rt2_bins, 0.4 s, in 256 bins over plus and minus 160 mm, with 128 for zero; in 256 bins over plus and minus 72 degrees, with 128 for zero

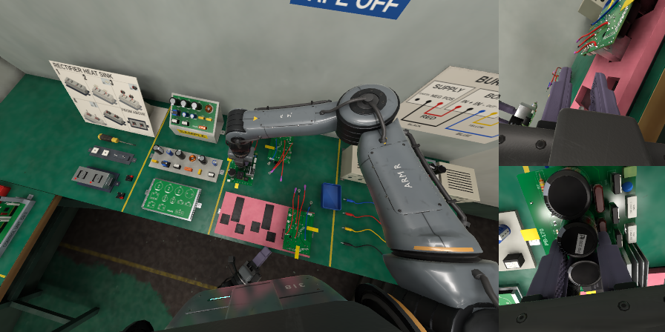R 463 -8 128, 2 2 -100, -31 -95 -2, 34. L 86 -60 73, 61 -79 2, -25 -21 -94, 24. Base. Camera 211 -7 818, 31 -4 -95, -14 -99 0

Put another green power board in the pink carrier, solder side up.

0 107 153 179 150 122 85 253 182 189 161 78 185 118 190 128 128 128
